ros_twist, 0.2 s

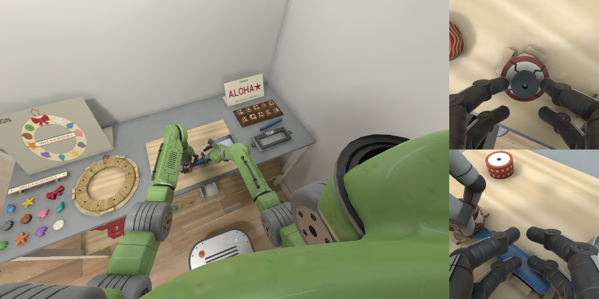R 545 -79 62, 55 47 -69, 65 -76 0, 6, tips 18 -11 147, 18 11 146, -18 11 147, -18 -11 147. L 515 26 63, 0 0 -100, 53 -85 0, 33, tips 18 25 146, 18 -25 147, -18 -24 146, -18 25 146. Base. Camera 96 -23 824, 50 -17 -85, -33 -94 0

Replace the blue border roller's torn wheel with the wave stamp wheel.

right_twist: {linear: {x: 0.000, y: 0.000, z: 0.000}, angular: {x: 0.00, y: 0.00, z: 0.00}}
right_gripper: {position: 0.006}
right_thumb: {thumb_x: 0.000, thumb_y: 0.000, thumb_z: 0.000}
right_index: {index_x: 0.000, index_y: 0.000, index_z: 0.000}
right_middle: {middle_x: 0.000, middle_y: 0.000, middle_z: 0.000}
right_ring: {ring_x: 0.000, ring_y: 0.000, ring_z: 0.000}
left_twist: {linear: {x: -0.010, y: 0.037, z: 0.001}, angular: {x: 0.00, y: 0.00, z: -2.19}}
left_gripper: {position: 0.033}
left_thumb: {thumb_x: 0.000, thumb_y: 0.000, thumb_z: 0.000}
left_index: {index_x: 0.000, index_y: 0.000, index_z: 0.000}
left_middle: {middle_x: 0.000, middle_y: 0.000, middle_z: 0.000}
left_ring: {ring_x: 0.000, ring_y: 0.000, ring_z: 0.000}
cmd_vel: {linear: {x: 0.000, y: 0.000}, angular: {z: 0.00}}
